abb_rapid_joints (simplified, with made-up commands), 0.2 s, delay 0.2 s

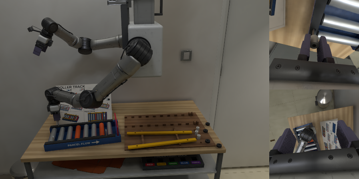R joints 77 18 -52 90 48 -107 52, 635 -90 540, 50 0 -87, 0 -100 0, 94. L joints 42 -6 -41 53 22 -90 -133, 573 -11 113, 0 0 -100, -19 98 0, 19. Torso joints 520. Base. Camera 95 1270 810, -2 -93 -37, -100 4 -3
T_ROB_R: MoveAbsJ [77.3,17.6,-51.8,89.9,47.6,-107.1,51.8], v10, fine, tool0;
T_ROB_R: g_MoveTo 94.0;
T_ROB_L: MoveAbsJ [41.7,-6.5,-41.4,52.8,22.0,-89.6,-132.7], v10, fine, tool0;
T_ROB_L: g_MoveTo 18.7;
Set_torso [519.8];
Set_base [0.0,0.0,0.0];

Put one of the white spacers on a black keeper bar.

T_ROB_L: MoveAbsJ [41.6,-6.7,-41.6,51.2,21.8,-88.1,-133.0], v40, fine, tool0;
T_ROB_L: g_MoveTo 15.7;
Set_base [-0.1,0.0,0.0];
